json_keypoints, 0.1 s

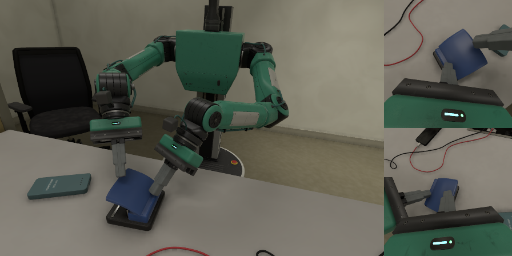R 889 -27 98, 56 36 -74, 54 -84 0, 0. L 872 49 54, 56 -36 -74, -55 -84 -1, 0. Camera 1229 218 408, -87 -22 -44, -27 96 5
{"right": {"points": [821.4, -70.3, 187.1, 883.8, -18.9, 97.8, 894.5, -35.8, 97.8]}, "left": {"points": [804.3, 92.9, 142.4, 866.5, 40.8, 53.5, 877.5, 57.6, 53.6]}}

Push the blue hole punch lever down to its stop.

{"right": {"points": [822.5, -70.3, 186.1, 884.7, -18.9, 96.6, 895.4, -35.8, 96.6]}, "left": {"points": [805.5, 92.3, 135.9, 866.5, 40.9, 45.7, 877.5, 57.6, 45.8]}}
